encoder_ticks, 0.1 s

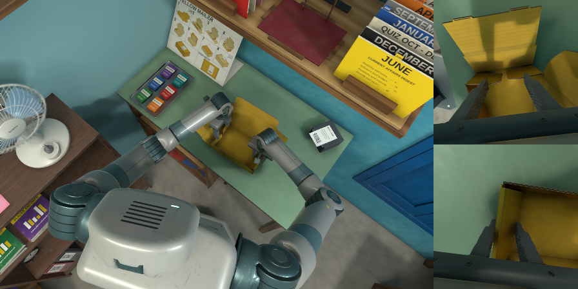R joints 40 29 -70 83 48 -78 69, 557 -182 35, 0 0 -100, 30 95 0, 39. L joints 37 2 -42 67 28 -93 -71, 625 27 84, -1 -5 -100, 95 -30 0, 77. Torso joints 921. Base. Camera 90 -107 1369, 33 10 -94, 30 -96 0
2503,2373,1254,2995,2590,1156,2828,39,2469,2073,1568,2806,2368,992,1245,77,921,0,0,2048

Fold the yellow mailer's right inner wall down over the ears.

2499,2371,1254,2985,2589,1164,2822,39,2466,2073,1567,2799,2367,1000,1243,78,921,0,0,2048
